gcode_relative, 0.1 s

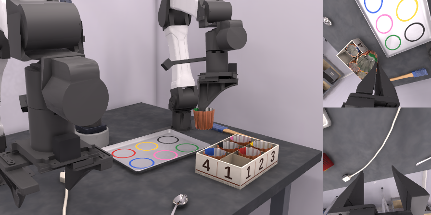R 398 -293 121, -3 -1 -100, -3 100 -1, 75. L 249 192 132, 16 -10 -98, -73 66 -19, 4. Camera 878 -463 386, -74 61 -27, 64 77 0

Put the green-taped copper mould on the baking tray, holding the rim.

T2 G91 G1 X-16.5 Y3.6 Z-4.4 A-0.3 B-0.8 C0.0 S0.0
